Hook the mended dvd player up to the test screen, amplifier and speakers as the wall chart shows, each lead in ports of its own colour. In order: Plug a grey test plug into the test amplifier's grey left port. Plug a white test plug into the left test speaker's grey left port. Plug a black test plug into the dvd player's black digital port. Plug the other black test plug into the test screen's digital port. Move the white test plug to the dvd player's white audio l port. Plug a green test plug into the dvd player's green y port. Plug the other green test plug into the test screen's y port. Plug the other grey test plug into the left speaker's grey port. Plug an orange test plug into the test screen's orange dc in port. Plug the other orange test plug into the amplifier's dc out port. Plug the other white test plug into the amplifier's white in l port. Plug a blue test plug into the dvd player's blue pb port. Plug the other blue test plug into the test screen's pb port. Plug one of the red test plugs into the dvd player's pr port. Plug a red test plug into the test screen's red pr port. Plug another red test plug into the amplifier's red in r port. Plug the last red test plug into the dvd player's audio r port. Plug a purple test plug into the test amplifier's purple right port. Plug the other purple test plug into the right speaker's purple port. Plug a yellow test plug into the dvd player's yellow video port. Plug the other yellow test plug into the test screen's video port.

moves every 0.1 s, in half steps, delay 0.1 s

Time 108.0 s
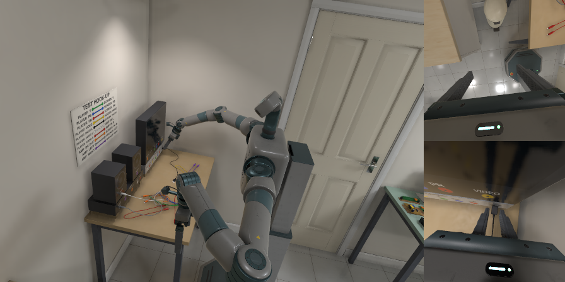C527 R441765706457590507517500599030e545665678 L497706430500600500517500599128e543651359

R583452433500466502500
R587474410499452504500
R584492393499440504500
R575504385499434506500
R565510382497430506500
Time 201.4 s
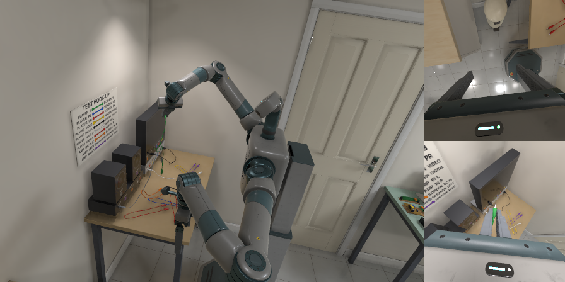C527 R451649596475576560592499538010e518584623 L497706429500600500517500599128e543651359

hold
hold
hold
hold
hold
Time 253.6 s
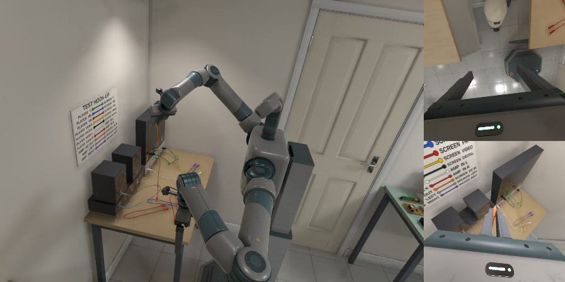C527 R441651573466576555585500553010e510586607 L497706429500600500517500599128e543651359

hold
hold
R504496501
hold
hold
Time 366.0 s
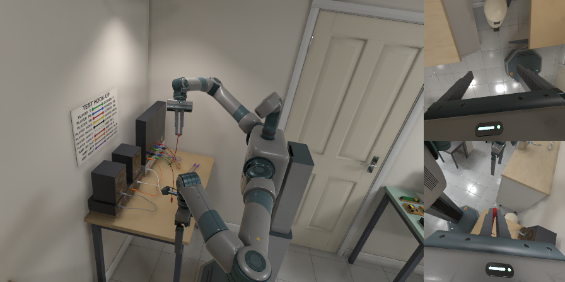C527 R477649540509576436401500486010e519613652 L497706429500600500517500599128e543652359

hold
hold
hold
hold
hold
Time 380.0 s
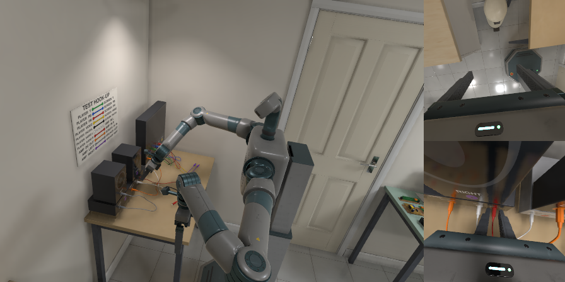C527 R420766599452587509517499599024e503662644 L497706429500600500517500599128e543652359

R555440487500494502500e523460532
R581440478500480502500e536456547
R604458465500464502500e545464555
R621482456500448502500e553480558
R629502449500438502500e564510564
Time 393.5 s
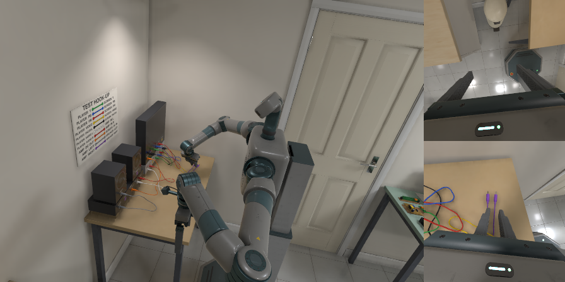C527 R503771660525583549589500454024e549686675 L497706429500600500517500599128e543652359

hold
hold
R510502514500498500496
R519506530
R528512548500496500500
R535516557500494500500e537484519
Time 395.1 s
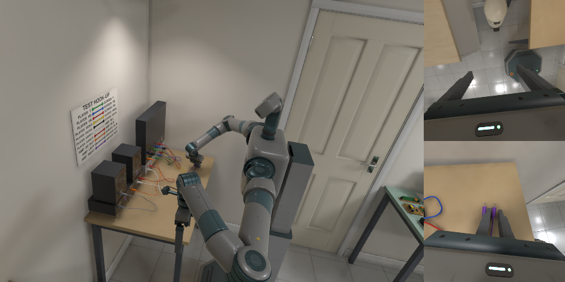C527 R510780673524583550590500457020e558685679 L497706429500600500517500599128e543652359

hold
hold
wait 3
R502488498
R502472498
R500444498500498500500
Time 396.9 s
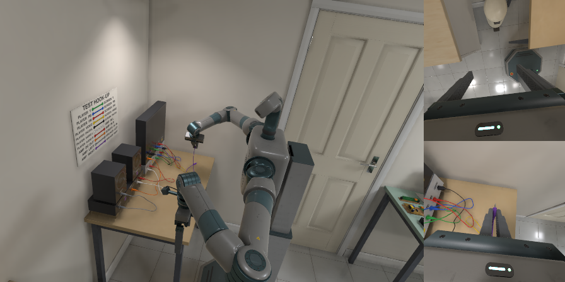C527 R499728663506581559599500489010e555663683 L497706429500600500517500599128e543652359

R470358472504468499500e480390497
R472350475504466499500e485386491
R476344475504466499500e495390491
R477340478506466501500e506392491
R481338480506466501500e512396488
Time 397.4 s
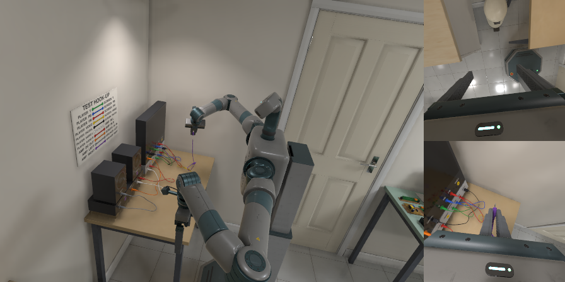C527 R493697658492579561599500514010e553640681 L497706429500600500517500599128e543652359

R482338485506468501500e520404489
R484340485504468501500e523412486
R486348487504470501500e527418486
R488364488504474501500e527420484
R490386490504478501500e527424482
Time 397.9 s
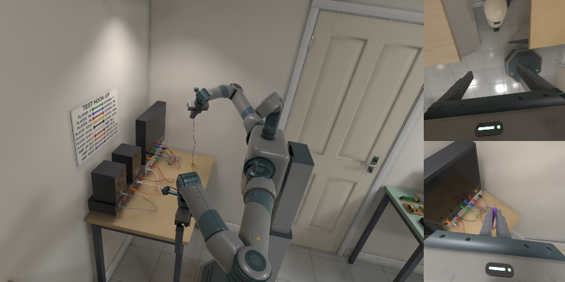C527 R489665654477577559593500537010e559621679 L497706429500600500517500599128e543652359

R493414493504484503500e527434482
R497438495502488502500e525448486
R500462498e516468491
R500482498e507484495
R502494500500498500500
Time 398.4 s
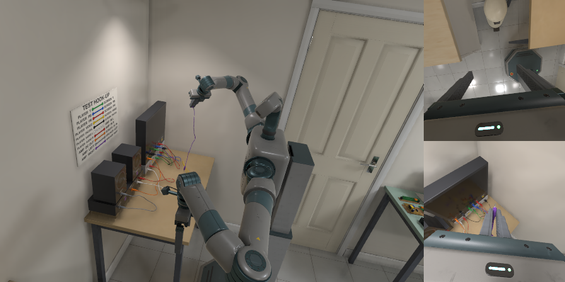C527 R487650653470576558589500546010e563611676 L497706429500600500517500599128e543652359

R502498500
hold
hold
hold
hold
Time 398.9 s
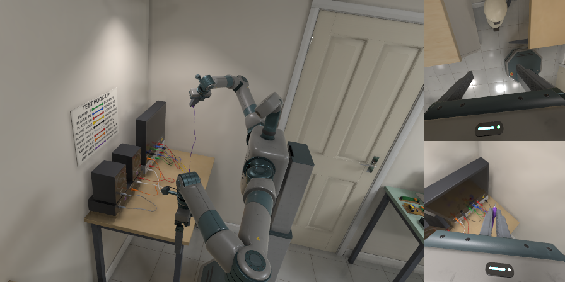C527 R487649653470576558589500546010e563611676 L497706429500600500517500599128e543652359

hold
hold
hold
hold
hold
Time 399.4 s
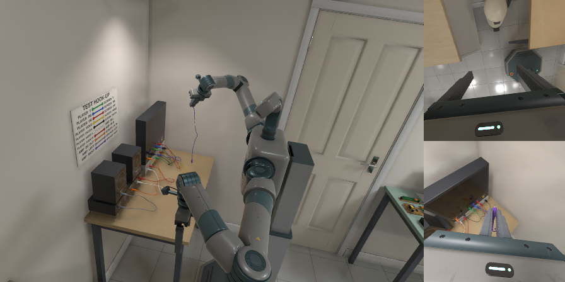C527 R487650653470576558589500546010e563611676 L497706429500600500517500599128e543652359

hold
hold
hold
hold
hold
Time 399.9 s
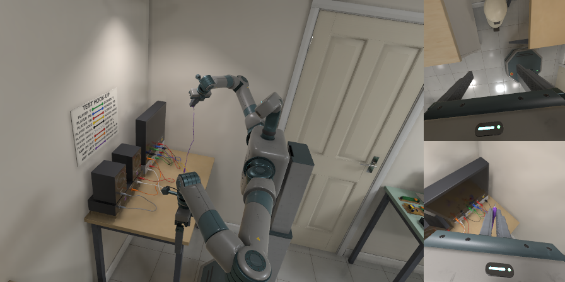C527 R487650653470576558589500546010e563611676 L497706429500600500517500599128e543652359

hold
hold
hold
hold
hold
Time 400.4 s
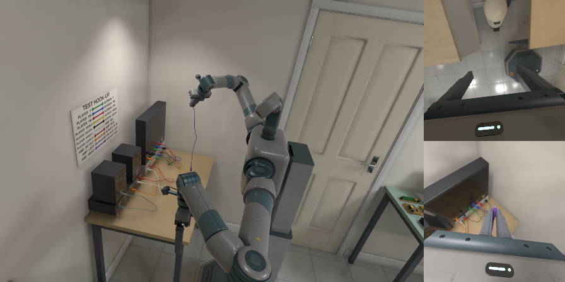C527 R487650653470576558589500546010e563611676 L497706429500600500517500599128e543652359

hold
hold
hold
hold
hold
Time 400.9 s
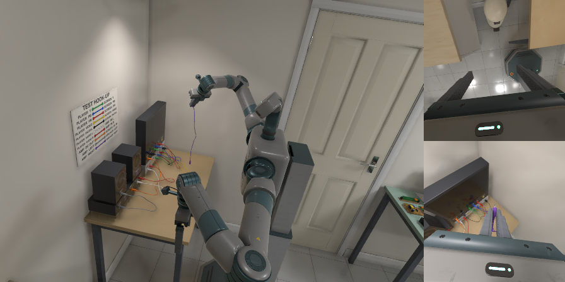C527 R487650653470576558589500546010e563611676 L497706429500600500517500599128e543652359

hold
hold
hold
hold
hold
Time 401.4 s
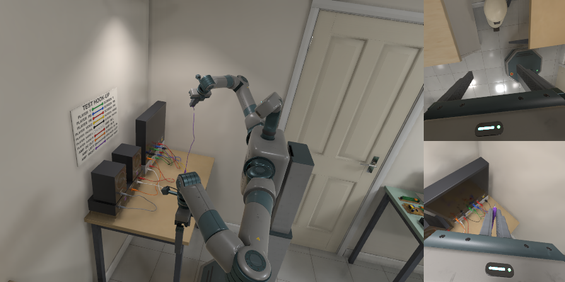C527 R487650653470576558589500546010e563611676 L497706429500600500517500599128e543652359

hold
hold
hold
hold
hold
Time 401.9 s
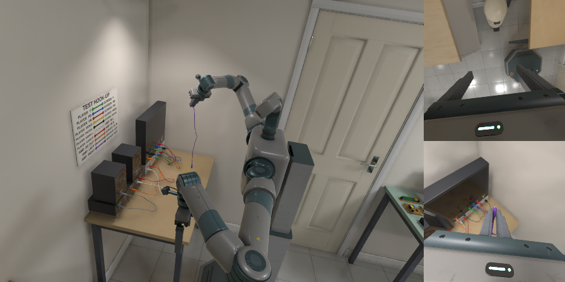C527 R487650653470576558589500546010e563611676 L497706429500600500517500599128e543652359

hold
hold
hold
hold
hold
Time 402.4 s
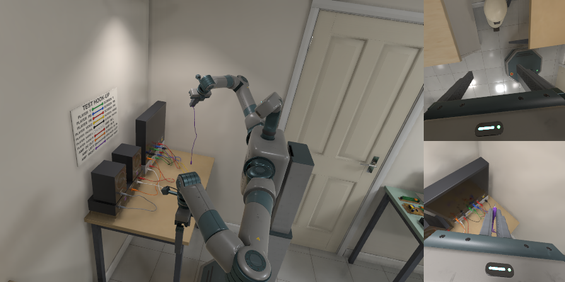C527 R487650653470576558589500546010e563611676 L497706429500600500517500599128e543652359

hold
hold
hold
hold
hold
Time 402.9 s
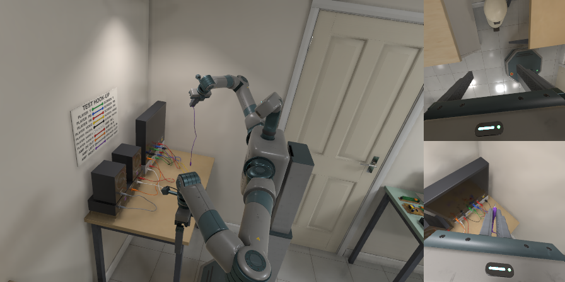C527 R487650653470576558589500546010e563611676 L497706429500600500517500599128e543652359

hold
hold
hold
hold
hold
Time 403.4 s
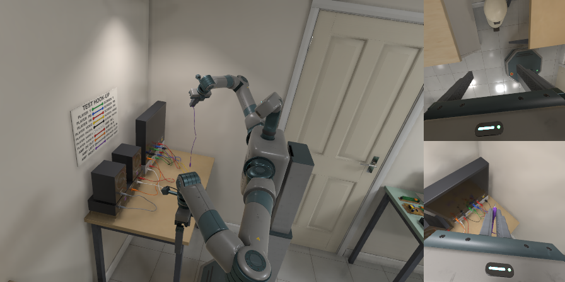C527 R487650653470576558589500546010e563611676 L497706429500600500517500599128e543652359

hold
hold
hold
hold
hold
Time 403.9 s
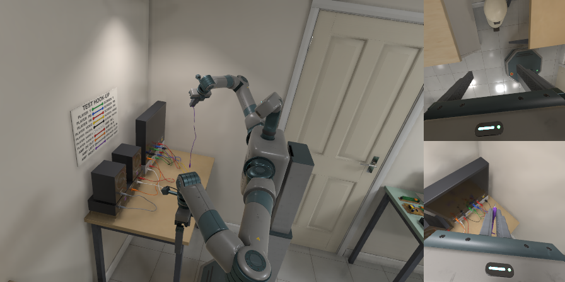C527 R487650653470576558589500546010e563611676 L497706429500600500517500599128e543652359

hold
hold
hold
hold
hold
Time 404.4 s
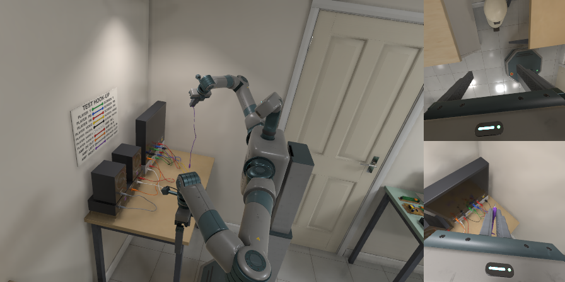C527 R487650653470576558589500546010e563611676 L497706429500600500517500599128e543652359

hold
hold
hold
hold
hold
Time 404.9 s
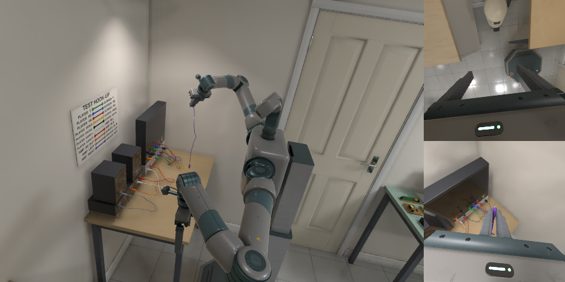C527 R487650653470576558589500546010e563611676 L497706429500600500517500599128e543652359

hold
hold
hold
hold
hold
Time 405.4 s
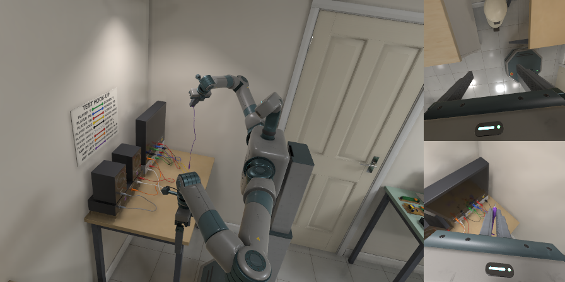C527 R487650653470576558589500546010e563611676 L497706429500600500517500599128e543652359

hold
hold
hold
hold
hold
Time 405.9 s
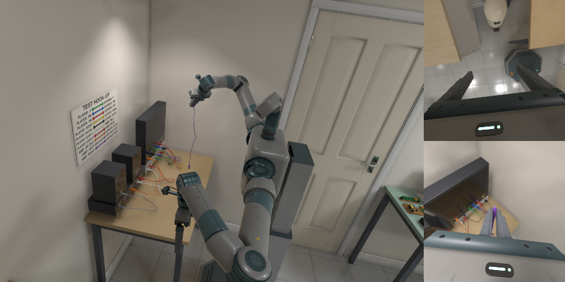C527 R487650653470576558589500546010e563611676 L497706429500600500517500599128e543652359

hold
hold
hold
hold
hold
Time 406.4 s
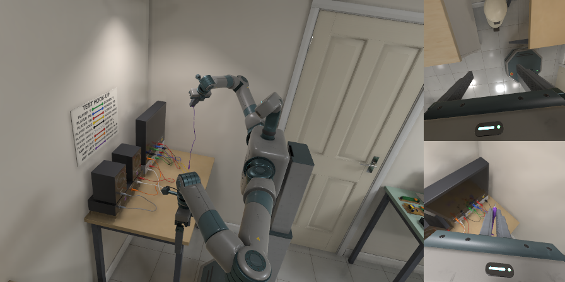C527 R487650653470576558589500546010e563611676 L497706429500600500517500599128e543652359

hold
hold
hold
R500498488500498500500e495484491
R495498471500496500500e493466483
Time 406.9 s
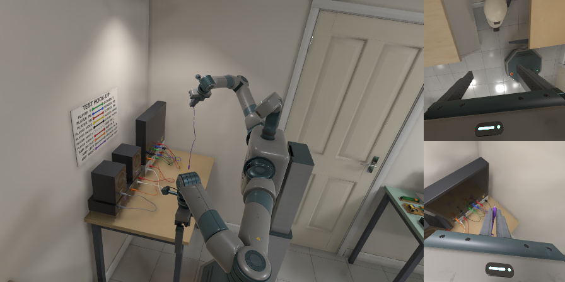C527 R487650652470576558589500546010e563610676 L497706429500600500517500599128e543652359

R488498443500492500500e484440467
R482498418500488500500e469430454
R478500395500484500500e452432447
R476500382498482500500e439440441
R473500375498480500500e432446437
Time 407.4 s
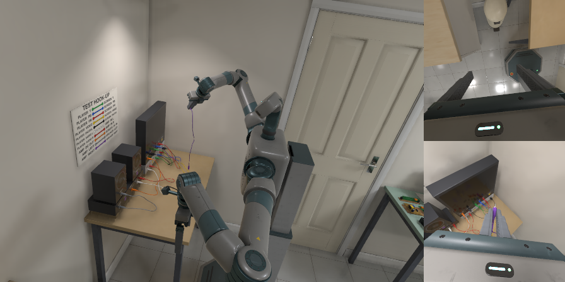C527 R483650635465575555584500554010e556597667 L497706429500600500517500599128e543652359

R473500374498480500500e429450433
R471500373498480500500e428452426
R473500374498480500500e428456422
R473500374498480500500e431460421
R471504373498480502500e429466417
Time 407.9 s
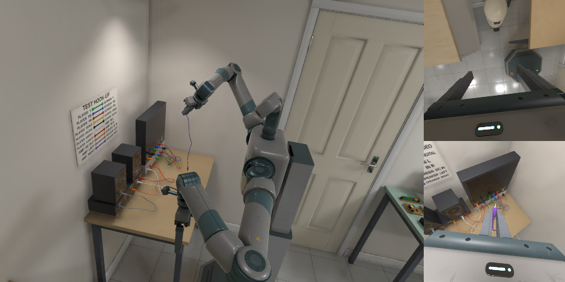C527 R477650609458576550576499565010e542587651 L497706429500600500517500599128e543652359

R468520371498480500500e420474411
R464544368498480500500e409488405
R462582382498482500500e398512411
R459614399496484499500e394538421
R455634419494484497500e397558437
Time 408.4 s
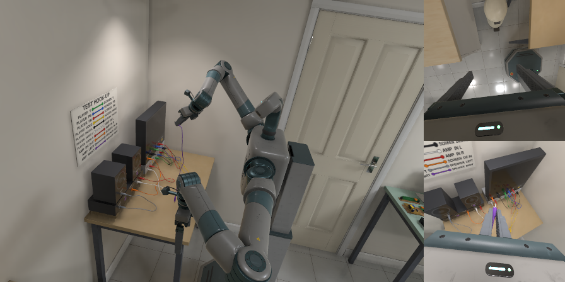C527 R469661582452576544567499574010e523585632 L497706429500600500517500599128e543651359

R451638431494484497500
R445634433495480495500e402590454
R439630430494478497500e406602459
R435628428494476497500
R434626427494476497500
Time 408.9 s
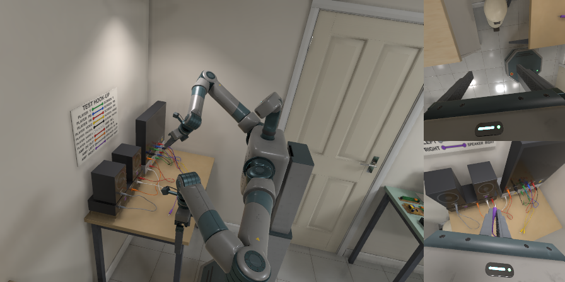C527 R457689567450579535557499583010e503603621 L497706429500600500517500599128e543652359

R435628432496476497500
R434630436496476497500e441596457
R435632442496474497500e448598458
R436634448496472497500e456600464
R437638452496472497500e460606471
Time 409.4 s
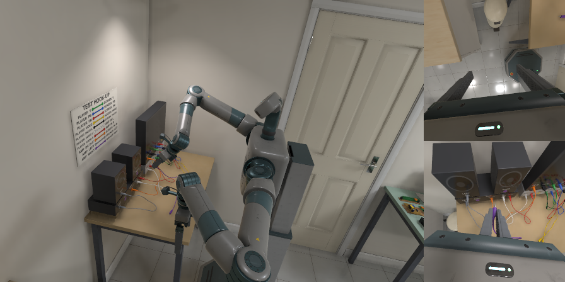C527 R443717553448582525541499591010e491623611 L497706429500600500517500599128e543652359

R436640458496470497500e466608472
R437642465498470498500e472612475
R436642471498472498500e478610476
R435640478498476500500e483612479
R431632488498480500500e486604475
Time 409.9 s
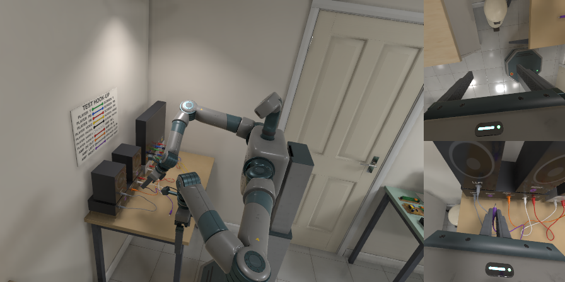C527 R430747544446583513523499597010e485645605 L497706429500600500517500599128e543652359

R431614498
R435594509500492502500
R449568511
R463548514
R478526510
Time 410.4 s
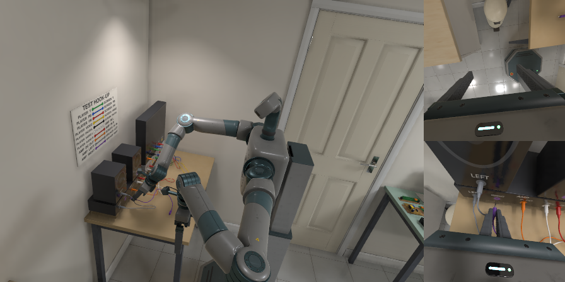C527 R417766544446583509517500599010e484661601 L497706429500600500517500599128e543652359

hold
hold
hold
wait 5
R503496505
hold
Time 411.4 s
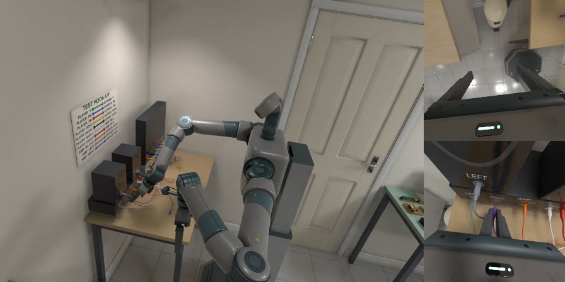C527 R416767544445583509517500599010e484662600 L497706429500600500517500599128e543652359

hold
hold
R502498500
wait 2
R500498502
R495498503
R493498505
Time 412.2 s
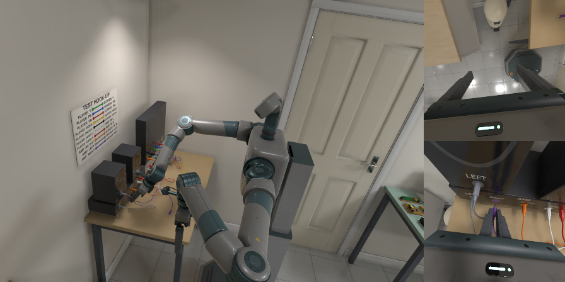C527 R415767545445583510517500599010e484662601 L497706429500600500517500599128e543652359

R491498505
R489498504
R489498504
R489498504e498502489
R489498504e498502489
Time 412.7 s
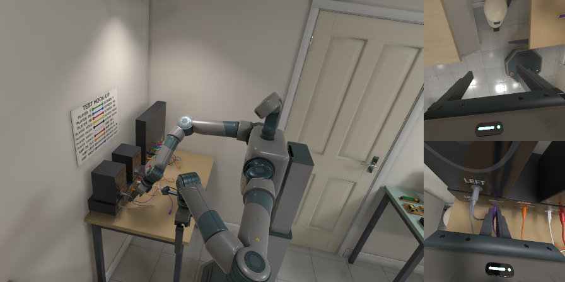C527 R413768545446583510517500599010e484663600 L497706429500600500517500599128e543652359

R487498504e499500492
R487498504
R485498503
R485498503
R483498505
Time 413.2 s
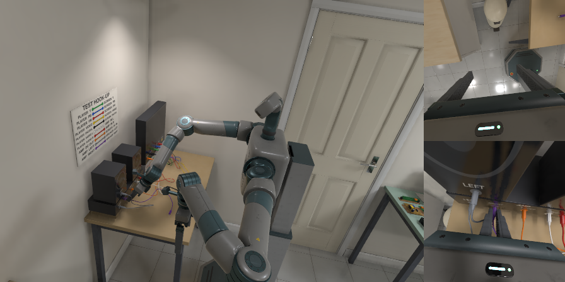C527 R411767545446584510517500599010e484662599 L497706429500600500517500599128e543651359

R481498505
R479498506
R481498505
R502498502500500502500
hold
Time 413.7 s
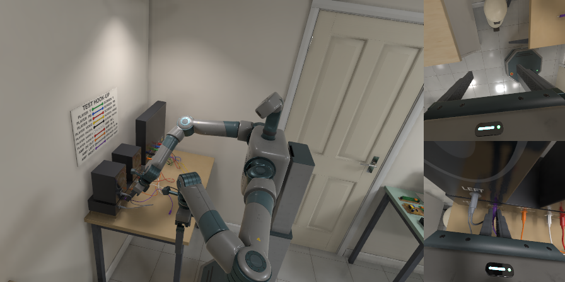C527 R410767546447584509517500599010e484663599 L497706429500600500517500599128e543652359

hold
hold
hold
hold
R500498502500500502500
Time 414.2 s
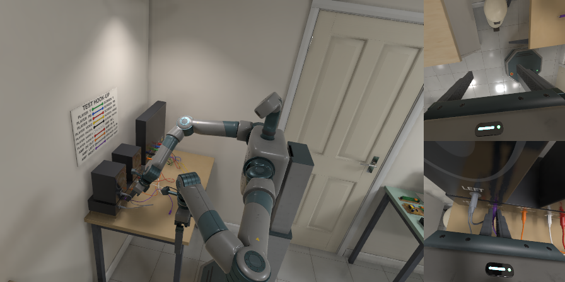C527 R410767546446584509517500599010e484663599 L497706429500600500517500599128e543651359

R502498502
hold
hold
R502498502500500502514
hold
R502498500
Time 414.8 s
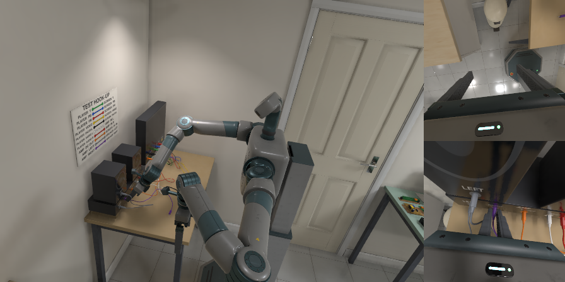C527 R410767546446583509517500599024e484663600 L497706429500600500517500599128e543651359

hold
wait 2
R504494501
R512484500500500498500
R525468498
R547446496499494494500
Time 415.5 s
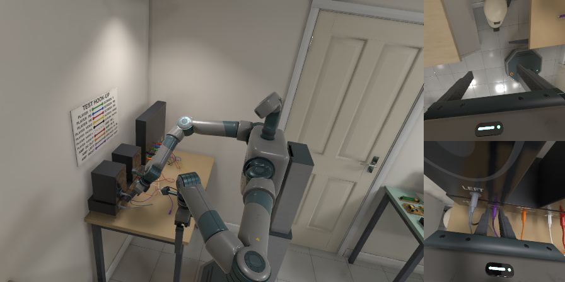C527 R411766546446584509517500599024e484661600 L497706429500600500517500599128e543651359

R570434496498484487500e507432540 Le496500501
R589446503499464482500e514428561 Le495500503
R602468508500444476500e520434571
R607492515503428474500e528466586
R607506517502420476500e533484591
